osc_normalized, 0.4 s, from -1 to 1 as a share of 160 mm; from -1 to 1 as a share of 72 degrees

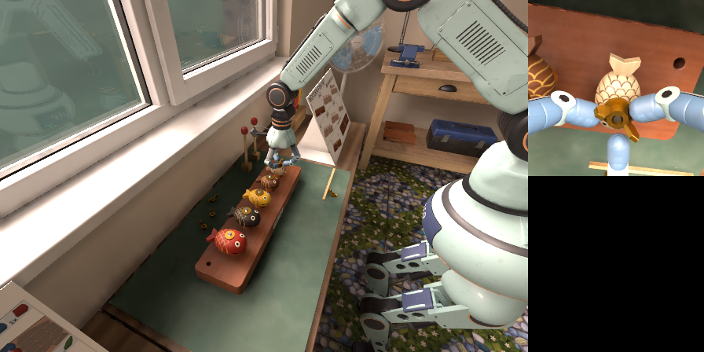R 512 -40 100, 0 0 -100, -36 -93 0, 25, tips 0 -21 131, 21 8 132, -15 11 132. Base. Camera 295 598 592, 31 -71 -63, -92 -39 -1

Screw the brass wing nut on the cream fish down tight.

[0.000, 0.000, 0.000, 0.000, 0.000, 0.000, 0.64, 0.000, 0.009, 0.007, -0.013, -0.004, 0.000, 0.000, 0.000, 0.000, 0.000, 0.000, 0.000]
